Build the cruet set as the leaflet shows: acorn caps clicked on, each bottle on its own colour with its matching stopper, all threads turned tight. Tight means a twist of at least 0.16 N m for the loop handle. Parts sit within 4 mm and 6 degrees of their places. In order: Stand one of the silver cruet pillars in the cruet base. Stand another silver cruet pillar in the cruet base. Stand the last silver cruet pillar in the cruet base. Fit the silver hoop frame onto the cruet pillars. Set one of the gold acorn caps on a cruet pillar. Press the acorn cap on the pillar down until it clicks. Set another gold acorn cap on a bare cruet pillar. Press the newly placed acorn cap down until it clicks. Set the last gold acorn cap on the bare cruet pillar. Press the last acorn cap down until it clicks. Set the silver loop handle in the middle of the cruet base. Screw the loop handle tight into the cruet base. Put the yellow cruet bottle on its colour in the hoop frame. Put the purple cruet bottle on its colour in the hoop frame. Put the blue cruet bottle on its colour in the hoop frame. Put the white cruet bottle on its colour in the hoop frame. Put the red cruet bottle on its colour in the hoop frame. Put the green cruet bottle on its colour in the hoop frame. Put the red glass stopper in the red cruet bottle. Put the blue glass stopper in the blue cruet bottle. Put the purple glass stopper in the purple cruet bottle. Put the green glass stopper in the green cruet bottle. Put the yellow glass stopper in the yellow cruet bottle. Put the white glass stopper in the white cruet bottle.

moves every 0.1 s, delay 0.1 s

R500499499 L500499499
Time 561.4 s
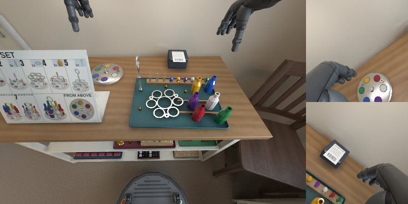C552 R562544352500600500498500600096t515488623i521606624m504606625r487607622l472604602e615537285 L446532356500600500502500400096t515512623i521394624m504394625r487393622l472396602e396525287 E499545

hold
Ri501500500r500489501l500498501
Ri502500500m501500500r500458494l502476507
Ri502500500m502500500r502437467l506446496
Rm502500500r503450448l507439468
Rr502478457l505462455
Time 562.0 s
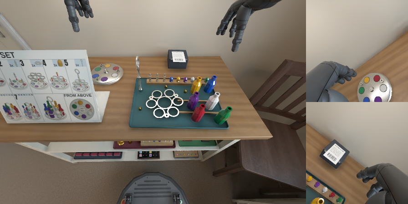C552 R562544352500600500498500600096t515488623i523605624m505606625r488549602l476562605e615537285 L446532356500600500502500400096t515512623i521394624m504394625r487393622l472396602e396525287 E499545

Rl501489465
Rl500501487
Rr500500498l501500496
R499495498r500500498l501500498 L499496498
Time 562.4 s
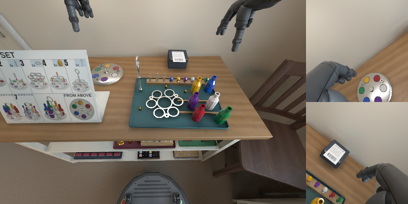C552 R562544352500600500498500600096t515488623i523606624m506606625r490540570l478538563e615537285 L446532356500600500502500400096t515512623i521394624m504394625r487393622l472396602e396525287 E499545

R499488497501500500500r500500498e498492499 L499488497501500500500e504501504
R500480497r500500498e498483496 L500480496e508497506
R500474497l500501499e497475495 L500474497e510490504
R500472498e496474496 L500472498e511486504
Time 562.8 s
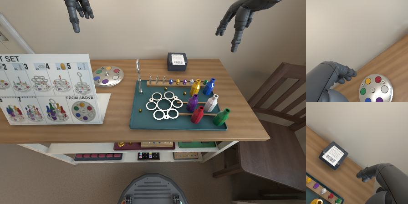C551 R562544354500600501498499600096t515488623i523606624m506606625r490539568l479538561e614536286 L445532358500600501502501400096t515512623i521394624m504394625r487393622l472396602e398529291 E499545

R500471500r500501499l500501499e495473497 L500470499e512483504
R499474500e495476498 L500474500e510483503
R499477500e497478498 L499478500e508484502
R500481499e498481497 L500482500e506487502
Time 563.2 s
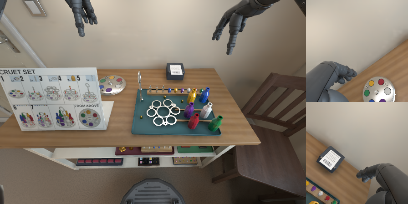C549 R562543360500600500498500600096t515488623i523606624m506606625r490540566l479539560e612537291 L445531364500600500502500400096t515512623i521394624m504394625r487393622l472396602e402533297 E499545

R500482499e498481497 L500482499e506488502
R500484499e499483498 L500484499e506489502
R499484500e499482498 L499484500e506489502
R499485500500500500500e500480497 L499486500e507491501
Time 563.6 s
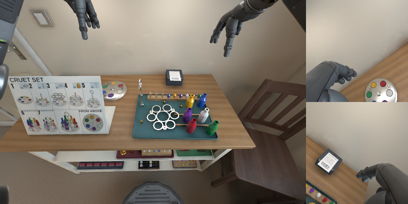C547 R562544362500600500498500600096t515488623i523606624m506606625r490540566l479539560e612538292 L445532366500600500502500400096t515512623i521394624m504394625r487393622l472396602e404536301 E499545

R499491500 L500492500e508498504
R500498500 L500498500499500500500e507503504
hold
R500498499
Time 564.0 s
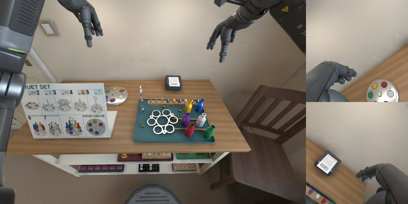C546 R562548365500600500498500600096t515488623i523606624m506606625r490540566l479539560e612540294 L445536369500600499502499400096t515512623i521394624m504394625r487393622l472396602e407542304 E499545

R499497498500500500500
hold
B501502503
B504509513
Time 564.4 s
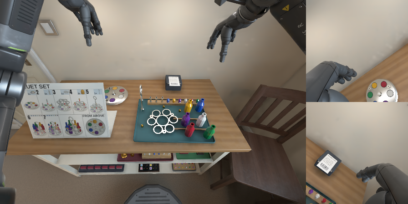C546 R562548365500600500498500600096t515488623i523606624m506606625r490540566l479539560e611540294 L445536369500600500502500400096t515512623i521394624m504394625r487393622l472396602e407542304 E499545

B509520527
R495498500 B514531541
B517540553
B519547563
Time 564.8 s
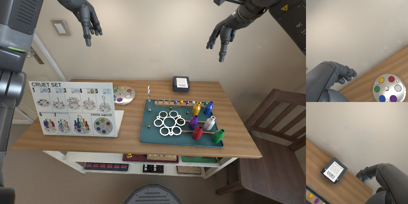C546 R561548365499600500498500600096t515488623i523606624m506606625r490540566l479539560e608539295 L444535370499600500502500400096t515512623i521394624m504394625r487393622l472396602e404542305 E499545

B521552570
B522555574
B522556575
B521554573
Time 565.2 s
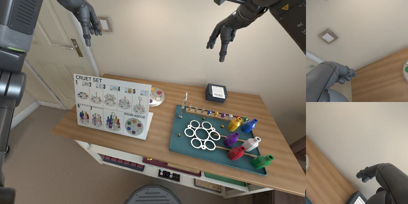C546 R562548365500600500498500600096t515488623i523606624m506606625r490540566l479539560e611539293 L445536369500600499502499400096t515512623i521394624m504394625r487393622l472396602e407542303 E499545

B520549567
B518544561
B516537551
B512528538
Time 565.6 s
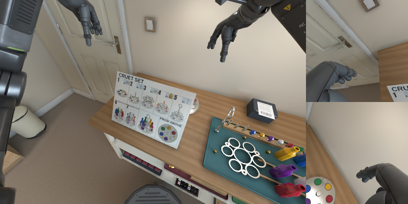C547 R562548364500600500498500600096t515488623i523606624m506606625r490540566l479539560e610539295 L445536369500600500502500400096t515512623i521394624m504394625r487393622l472396602e405542302 E499545

B508518524
B503507510
hold
hold
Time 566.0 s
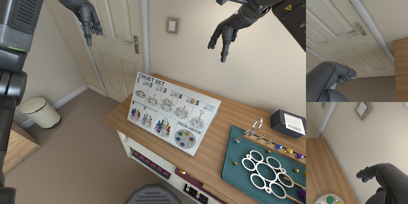C546 R563547364501600500498500600096t515488623i523606624m506606625r490540566l479539560e614540292 L446536369501600500502500400096t515512623i521394624m504394625r487393622l472396602e409542303 E499545

hold
hold
hold
L497500499
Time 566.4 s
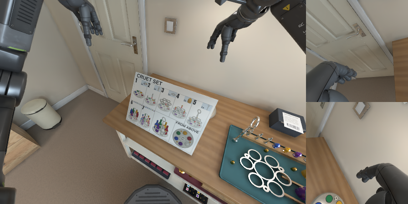C546 R562548365500600500498500600096t515488623i523606624m506606625r490540566l479539560e611540294 L445536369500600500502500400096t515512623i521394624m504394625r487393622l472396602e407542304 E499545

hold
hold
hold
R500499499
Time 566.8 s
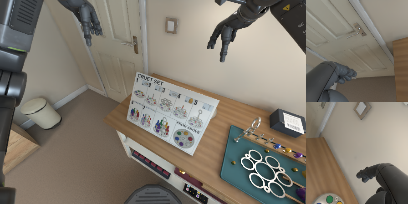C546 R562548365500600500498500600096t515488623i523606624m506606625r490540566l479539560e612540294 L445536369500600500502500400096t515512623i521394624m504394625r487393622l472396602e407542304 E499545

E492500
E470501
E438502
E404503
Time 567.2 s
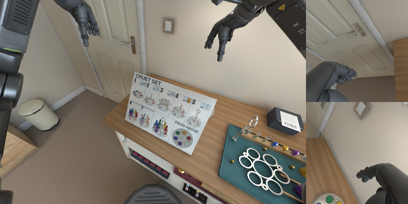C546 R553548369500600500492500600096t515488623i523606624m506606625r490540566l479539560e607539300 L437536365500600500508500400096t515512623i521394624m504394625r487393622l472396602e403542298 E496545

E378503
E366503
E368503
E386503
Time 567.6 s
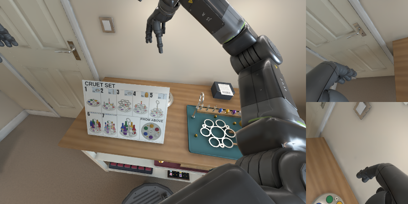C547 R491548378500600500451500587096t515488623i523606624m506606625r490540566l479539560e568539339 L386536326500600500549500413096t515512623i521394624m504394625r487393622l472396602e383542251 E471546

E417502
hold
hold
hold
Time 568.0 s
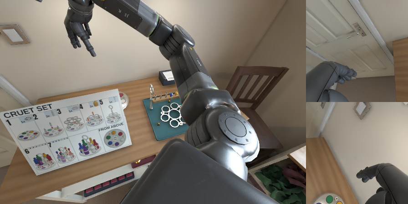C547 R433548362500600500420500560096t515488623i523606624m506606625r490540566l479539560e519539357 L357536273500600500580500440096t515512623i521394624m504394625r487393622l472396602e385542202 E447546

hold
hold
hold
hold
R508500499494503503500t500504501i500493501m500496500
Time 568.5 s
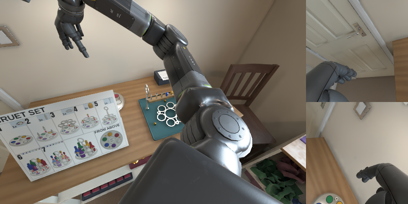C547 R429548360500600500419500558096t515488623i523606624m506606625r490540566l479539560e516539357 L356536269500600500581500442096t515512623i521394624m504394625r487393622l472396602e385542199 E446546

R516501500487506507500t500510501i500487501m500490500
R529500502478510512500t500511501i500486501m500488500
R538498502471514516500t500512500i501489500m500488500
R545496502467517517500t500512500i501489500m500488500
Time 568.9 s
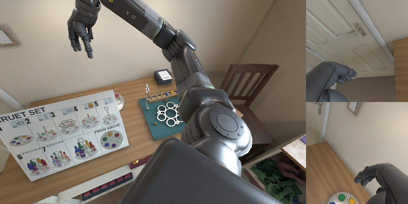C547 R439548360483594472427507568076t515500624i523590626m506594625r490540566l479539560e531545359 L356536269500600500581500442096t515512623i521394624m504394625r487393622l472396602e386542199 E446546

R547494501467519516500t500512500i500489500m500488500
R547494501467520514500t500513500i500489500m500488500
R546494501468521513500t500511500i500488500m500488500
R543496501468522512500t500510500i500488500m500488500
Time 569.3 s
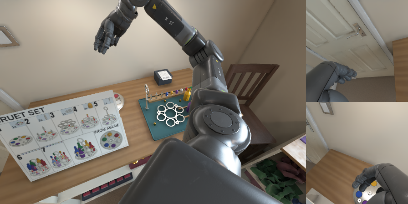C547 R457545360451566443446529579046t515515624i524575626m506578625r490540566l479539560e558551354 L356536269500600500581500442096t515512623i521394624m504394625r487393622l472396602e385542199 E446546

R541497501468523511500t500509500i500494500m500489500
R539498503468523510500t500508500i500496500m500495500
R537499505469523510500t500503500m500497500e553489460
R534500507470523511500
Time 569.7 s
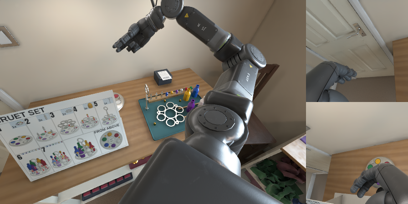C547 R473543362423528442466558574029t515525624i524568626m506569625r490540566l479539560e584547339 L356536269500600500581500442096t515512623i521394624m504394625r487393622l472396602e385542199 E446546

R532500508470523512500t500505499i499497499m500496499r500500499l500500499
R531501510470523513500t500502500i500500499m500499500
R530501513470523514500i500501500
R530501515470523515500
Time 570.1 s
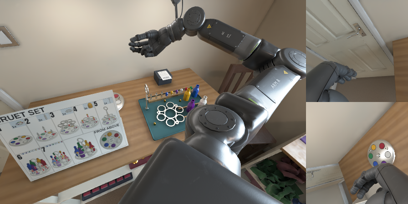C547 R485542368406490469474582552025t515527624i524567625m506567625r490540566l478539559e598544322 L356535269500600500581500442096t515512623i521394624m504394625r487393622l472396602e385542200 E446546

R530501515471522516500
R531501517472522517500
R530502518472522518500
R531504518472522519500
